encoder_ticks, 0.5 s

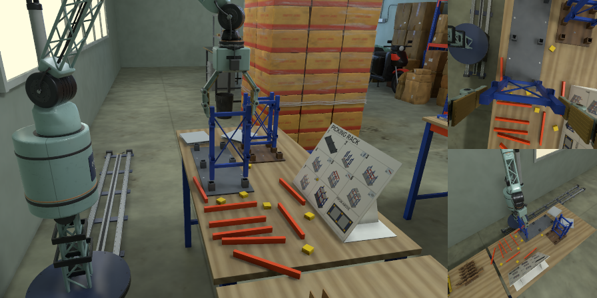R joints 27 28 104 0 48 -112, 676 -321 323, 0 0 -100, 100 -9 0, 157. Torso joints 221. Base. Camera 294 -1469 658, 28 89 -37, 96 -29 1
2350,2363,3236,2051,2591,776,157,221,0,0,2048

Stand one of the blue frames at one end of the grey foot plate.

2350,2365,3237,2046,2589,780,146,221,0,0,2048
